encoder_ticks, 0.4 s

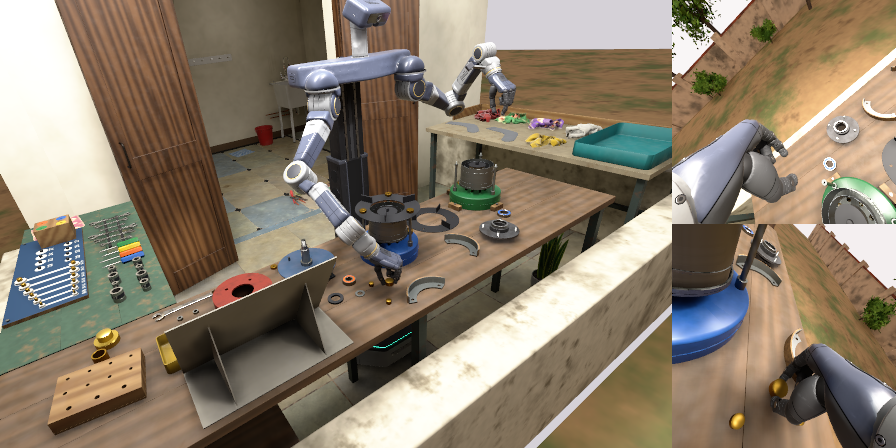R joints 52 51 -79 46 94 -59 -81, 541 -297 37, 0 0 -100, 49 87 0, 12, tips 16 27 124, 16 65 126, 7 44 64, -10 41 57, -22 41 52. L joints 91 70 -45 111 81 -101 3, 369 410 423, -1 0 -100, -100 9 0, 16, tips 15 -25 124, 15 -68 126, 6 -44 75, -10 -40 66, -22 -39 60. Torso joints 701. Base. Camera 1316 -918 782, -77 44 -47, 54 84 -9
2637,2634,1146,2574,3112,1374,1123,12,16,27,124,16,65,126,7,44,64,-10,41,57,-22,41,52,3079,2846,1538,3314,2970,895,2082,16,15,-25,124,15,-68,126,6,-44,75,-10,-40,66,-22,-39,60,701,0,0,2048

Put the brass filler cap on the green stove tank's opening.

2698,2695,1137,2721,3091,1315,1251,0,16,35,122,16,58,124,6,45,64,-10,43,58,-22,41,53,3079,2845,1537,3314,2969,895,2082,16,15,-25,124,15,-68,126,6,-44,75,-10,-40,66,-21,-39,60,702,0,0,2048
